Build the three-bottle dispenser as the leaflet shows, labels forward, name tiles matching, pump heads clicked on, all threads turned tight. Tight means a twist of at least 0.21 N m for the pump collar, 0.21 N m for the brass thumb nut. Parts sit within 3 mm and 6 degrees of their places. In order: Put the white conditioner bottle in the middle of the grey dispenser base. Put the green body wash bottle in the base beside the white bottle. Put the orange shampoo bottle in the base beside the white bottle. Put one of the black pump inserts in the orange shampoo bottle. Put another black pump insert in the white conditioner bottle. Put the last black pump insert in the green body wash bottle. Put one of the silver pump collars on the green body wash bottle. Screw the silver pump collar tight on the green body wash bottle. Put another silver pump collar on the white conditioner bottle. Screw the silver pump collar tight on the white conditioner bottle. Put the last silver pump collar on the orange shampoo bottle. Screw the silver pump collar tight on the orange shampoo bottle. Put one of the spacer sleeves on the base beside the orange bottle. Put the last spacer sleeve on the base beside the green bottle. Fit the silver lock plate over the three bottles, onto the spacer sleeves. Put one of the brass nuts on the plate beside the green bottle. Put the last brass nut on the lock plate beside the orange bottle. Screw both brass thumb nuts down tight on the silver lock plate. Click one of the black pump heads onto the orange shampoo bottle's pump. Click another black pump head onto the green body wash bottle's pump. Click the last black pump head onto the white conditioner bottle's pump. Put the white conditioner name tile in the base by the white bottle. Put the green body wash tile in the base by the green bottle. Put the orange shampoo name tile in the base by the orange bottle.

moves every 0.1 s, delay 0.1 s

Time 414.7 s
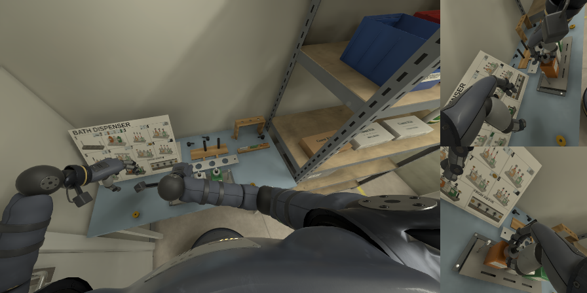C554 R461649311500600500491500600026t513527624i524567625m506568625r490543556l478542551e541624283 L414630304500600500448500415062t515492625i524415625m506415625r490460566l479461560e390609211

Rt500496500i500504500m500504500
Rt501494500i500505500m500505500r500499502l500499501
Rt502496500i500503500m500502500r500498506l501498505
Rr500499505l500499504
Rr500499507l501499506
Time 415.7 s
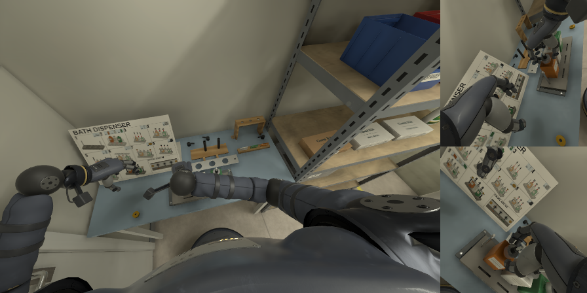C554 R461648312500600500455500589033t515522624i524570625m507571625r490540566l479539559e550622289 L414630304500600500448500415062t515492625i524415625m506415625r490460566l479461560e390609211

Rt500510500i499494500m500493500
Rt501507498i499496498m500498498r500500499
Rt503520493i498490496m499493496r500500497l500501498
R501501500t504531487i497484494m499487493l501500497
Rt504533487i497482494m499485494r500500497
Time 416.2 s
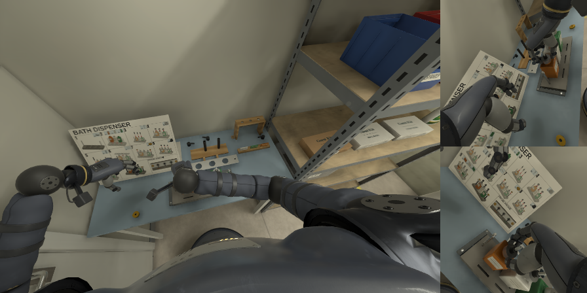C554 R461649312500600500451500587024t514527624i524566625m506565625r490540565l479539558e552621291 L414630304500600500448500415062t515492625i524415625m506415625r490460566l479461560e390609211

Ri497481494r500500497l501501498
Rl501500498
Rr500500497l500500498
Rl500500498
Rr500501497l500500498
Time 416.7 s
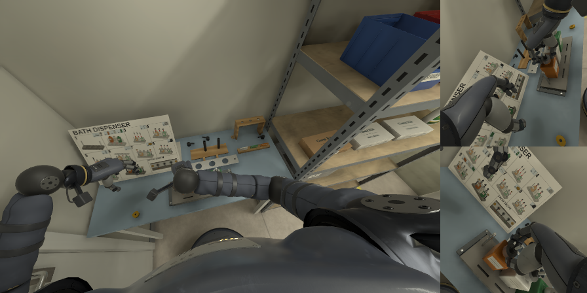C554 R461649312500600500452500587022t514528624i524566626m505564625r490540561l479539555e552621291 L414630304500600500448500415062t515492625i524415625m506415625r490460566l479461560e390609211

R501500500500501500500
R500500500500505500500i497480493r500501497l500501498
R500500499500509500500
R500500499500511500500
R500500500500511500500r500501499l500501499
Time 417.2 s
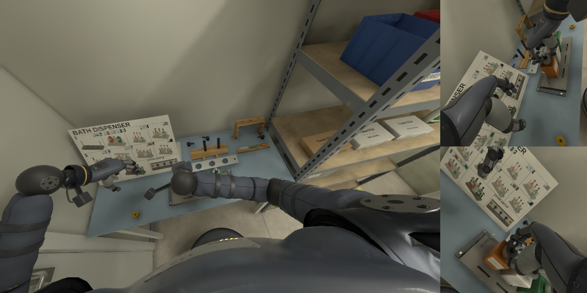C554 R461649311500600500460500592022t513528624i525566626m505564625r490541557l478541552e550622290 L414630304500600500448500415062t515492625i524415625m506415625r490460566l479461560e390609211

R500500500500511500500
R501500500500511500500
R501500500500511500500t509531488r500501499
R500500499500511500500
R500500499499511499500
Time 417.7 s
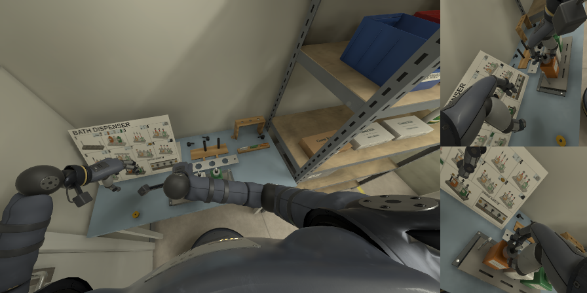C554 R461649312499600501480499598021t510528623i526565625m505564625r490542556l478541551e545624285 L414630304500600500448500415062t515492625i524415625m506415625r490460566l479461560e390609211

R500500500499510499500t511531488
R500500500500506500500
Rt513531487
hold
hold
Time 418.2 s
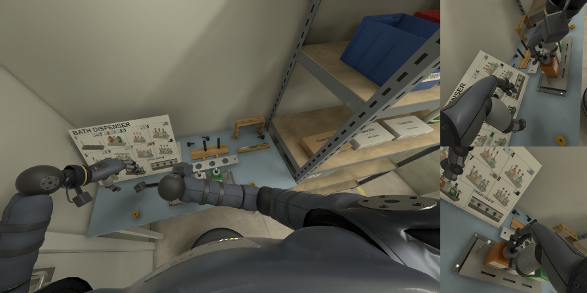C554 R461649311500600500491500600021t509528623i526564625m505564625r490543556l478541551e541624283 L414630304500600500448500415062t515492625i524415625m506415625r490460566l479461560e390609211

Rt510523493i496486496m500490496
Rt503507499i499496499m500497499
Rt500499500i500501500m500501500
Rt500498500i500502500m500502500
Rt500497500i500503500m500503500
Rt501496500i500505500m500504500r500500501
Rt504494500i499507499m500507500r500497503l501498503
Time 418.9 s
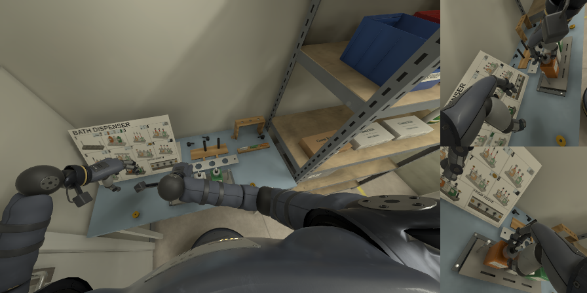C554 R461649311500600500491500600027t509525624i526568626m505567625r490543556l478541551e541624283 L414630304500600500448500415062t515492625i524415625m506415625r490460566l479461560e390609211

Rt505496500i498505499m501505500r500498506l501498505
Rt504498501i498502500r500499504l500499504
Rr500500503l500500502
R501500500500495500500t501500500r500500502l500500502e505498506
R500500500500475500500t501500500e524495519
